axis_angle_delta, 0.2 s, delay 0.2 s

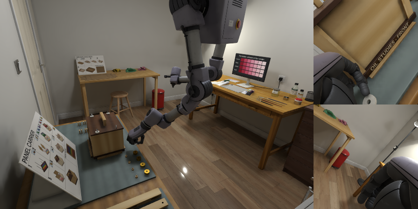R 463 -328 231, 17 -27 -95, 57 -76 32, 12, tips 15 34 124, 22 60 125, 5 61 126, -11 40 66, -27 38 60. L 250 320 45, 0 0 -100, -67 -74 0, 6, tips 15 -30 108, 22 -59 110, 5 -44 67, -11 -40 59, -27 -38 54. Base. Camera -397 884 669, 60 -70 -39, -75 -66 2

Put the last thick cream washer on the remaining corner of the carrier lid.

right position: 0.0 0.0 0.0; gripper: 1.2; thumb: 0.0 0.0 0.0; index: 0.0 0.0 0.0; middle: 0.0 -0.1 0.0; ring: 0.0 0.0 -0.1; little: 0.0 0.0 0.0
left position: 0.2 0.3 9.6; rotation: 0.99 0.15 0.06 0.1; gripper: 0.0; thumb: 0.1 -0.7 -0.3; index: -0.1 0.7 -0.4; middle: 0.0 0.0 -0.3; ring: 0.0 -0.1 -0.2; little: 0.0 -0.1 -0.2
base: 0.0 0.0 0.0
